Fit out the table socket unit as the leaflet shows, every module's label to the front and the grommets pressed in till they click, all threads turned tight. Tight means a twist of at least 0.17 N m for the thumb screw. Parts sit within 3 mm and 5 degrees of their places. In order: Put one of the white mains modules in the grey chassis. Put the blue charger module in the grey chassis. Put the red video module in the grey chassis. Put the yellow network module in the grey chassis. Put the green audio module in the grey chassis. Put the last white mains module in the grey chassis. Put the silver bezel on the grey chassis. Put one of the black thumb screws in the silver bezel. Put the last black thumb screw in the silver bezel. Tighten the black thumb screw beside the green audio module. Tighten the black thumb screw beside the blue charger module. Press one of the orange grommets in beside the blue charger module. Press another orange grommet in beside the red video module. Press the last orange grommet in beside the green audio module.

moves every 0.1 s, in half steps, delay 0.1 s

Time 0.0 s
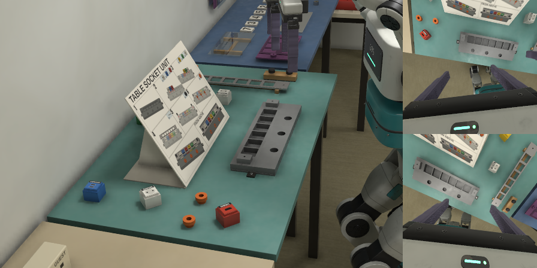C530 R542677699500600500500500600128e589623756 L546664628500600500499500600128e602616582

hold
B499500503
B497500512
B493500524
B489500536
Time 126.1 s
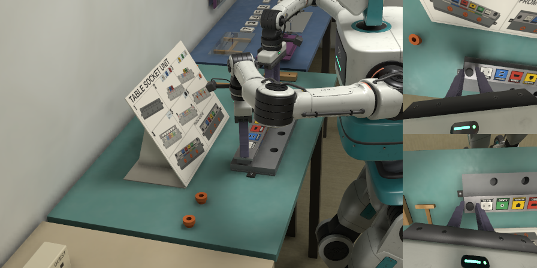C530 R541729706500600500462500408034e584661768 L514729622500600500492500600034e529655549

R500500500500392500500 L500500500500388500500
R500500500500392500500 L500498500500388500500
R500500500500394500500e500496500 L500500500500388500500
R500500500500394500500 L500500500502388501500
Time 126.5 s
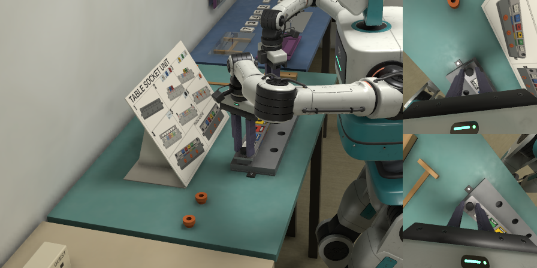C530 R541729706500600500541500409034e584662768 L514729622500600499420501560034e529653549

R500500500500394500500 L500500500502388501500
R500502500500394500500 L500500500500388500500
R500500500500394500500 L500500500500388500500e503482503
R500500500500394500500 L499500502500388500500
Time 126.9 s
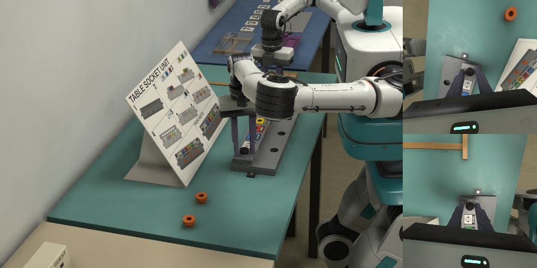C530 R541729706500600500594500466034e584662768 L514729622500600500402500480034e530651549

R500500500500392500500e502494501 L500500500500388500500
R500500500500392500500 L500500500500388500500
R500498500500394500500 L500500500500388500500
R500500500500394500500 L500500500500388500500
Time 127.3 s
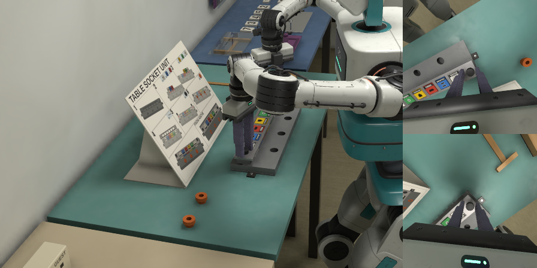C530 R541729706500600500590500545034e584661768 L514729622500600500450500413034e530648550

R500500500500394500500 L500500500500388500500e503482503
R500500500500394500500 L500500500500388500500
R500500500500392500500 L500500500500388500500
R499500502500392500500 L500500500500388500500
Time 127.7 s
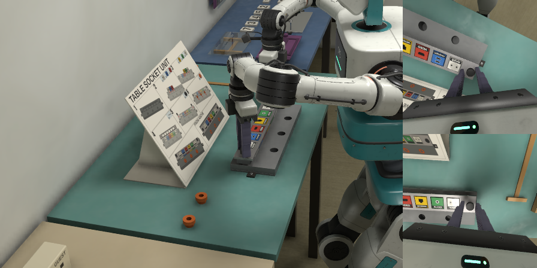C530 R541729706500600500530500595034e584662768 L514729622500600500532500405034e531645551

R500500500500398500500e500496500 L500500500500390500500e505478508
R502502501502414501500 L500500500500408500500
R500500500502436501466 L500500500500432500466
R500500500500464500500 L500500500500464500500
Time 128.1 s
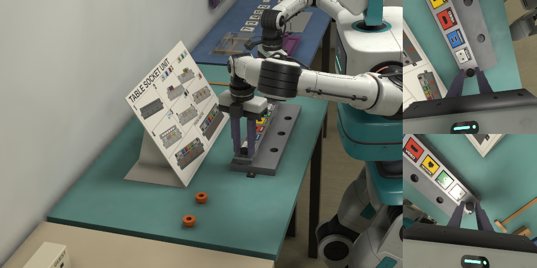C530 R541729706500600500461500592034e584662768 L514729622500600500588500452034e532641552

L500500500500488500500
hold
hold
hold
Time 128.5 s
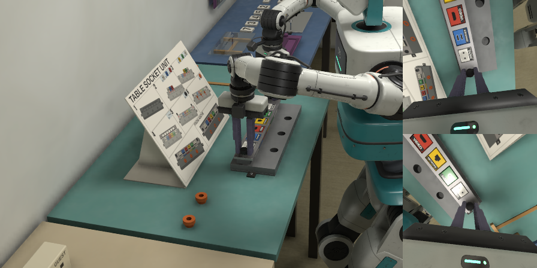C530 R541729706500600500452500588023e584662768 L514729622500600500592500462023e532640552

hold
hold
hold
R500500500500526500500 L498500499500526500500
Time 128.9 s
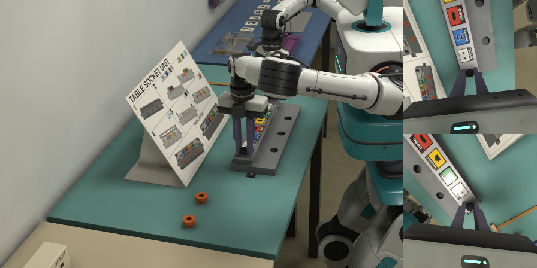C530 R541729706500600500452500588023e584662768 L514729622500600500592500461023e532640552

R500500500500554500500 L498500499500556500500
R500500500500582500500 L498500499500582500500
R500500500500602500500e497494497 L498500499500602500500
R500500500500610500500 L497500501500612500500
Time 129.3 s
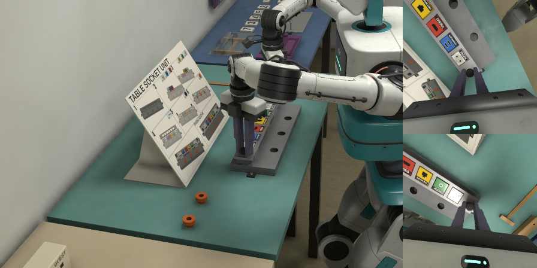C530 R541729706500600500498500600023e584662768 L514729622500600500565500424023e531642551

R500500500500612500500 L497500501500612500500
R500500500500612500500 L497500501500612500500
R500500500500612500500 L497500503500614500500
R500500500500612500500e500494500 L497500503500614500500e498510499
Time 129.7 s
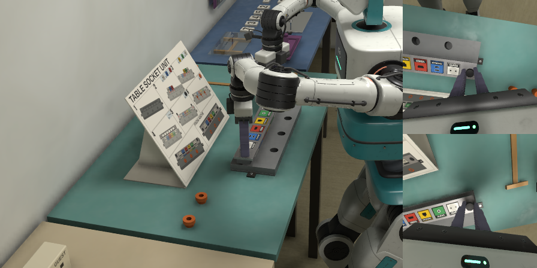C530 R541729706500600500573500568023e584662768 L514729622500600500486500401023e530646550

R500500500500612500500 L497500503502614501500
R500500500500612500500 L496500505502614501500
R500500500500612500500 L498500506502614501500
R500500500498612499500 L498500506502612501500
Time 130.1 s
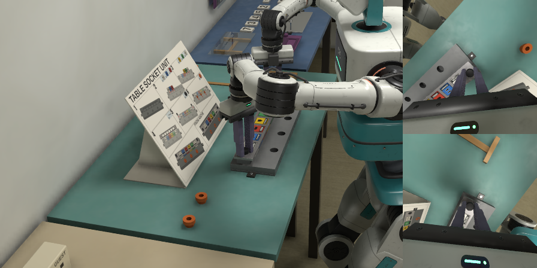C530 R541729706500600500600500490023e584661768 L514729621501600499417500445023e530649549

R500500500498612499500e502494501 L498500506502612501500e498508499
R500500500500612500500 L500500506503614499500
R500500500500612500500 L500500506503614499500
R500500500500612500500 L502500507503614499500
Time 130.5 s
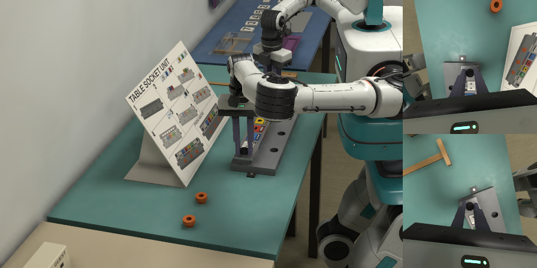C530 R541729706500600500559500419023e584661768 L514729621500600499403500525023e529651549

R500500500500612500500 L502500507501614498500e497510501
R500500500500612500500 L502500505501614498500
R500500500500612500500 L502500505501614498500
R500500500500612500500e502494501 L502500505501614498500e499504504
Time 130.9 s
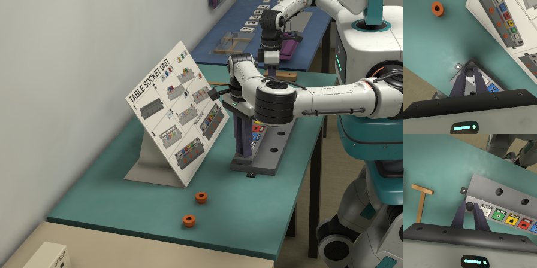C530 R541729706500600500479500402023e584661768 L513729621499600499455500589023e529654549

R500500500500612500500 L503500503501614498500
R500500500500612500500 L503500503501614498500
R500500500500612500500 L503500503499614497500
R500500500500612500500 L504500501498612499500
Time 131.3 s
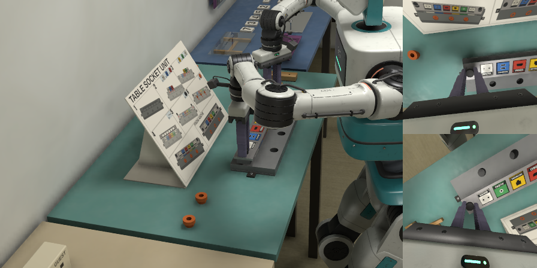C530 R541730706500600500413500451023e584661768 L513729622500600500538500593023e529656548

R500500500500610500500e502492501 L504500501500608500500
R500500500500592500500 L502500501500592500500
R500500500500568500511 L502500501500568500511
R500500500500538500500 L502500501500538500500
